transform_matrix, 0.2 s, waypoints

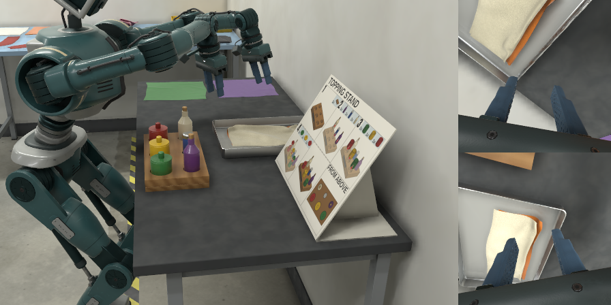R 423 111 966, 11 13 -99, -72 70 1, 45. L 560 256 966, 30 0 -95, -67 71 -21, 45. Base. Camera 729 -1400 1448, -15 90 -41, 99 17 1
right matrix: -0.688 -0.717 0.112 0.423 -0.705 0.697 0.130 0.111 -0.171 0.011 -0.985 0.966; gripper: 0.045
left matrix: -0.676 -0.674 0.299 0.560 -0.705 0.709 0.005 0.256 -0.215 -0.207 -0.954 0.966; gripper: 0.045
base: 0.000 0.000 0.000

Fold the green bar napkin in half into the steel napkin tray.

right matrix: -0.596 -0.799 0.074 0.414 -0.791 0.601 0.114 0.100 -0.136 0.009 -0.991 0.974
left matrix: -0.592 -0.768 0.245 0.533 -0.786 0.618 0.036 0.259 -0.179 -0.171 -0.969 0.974
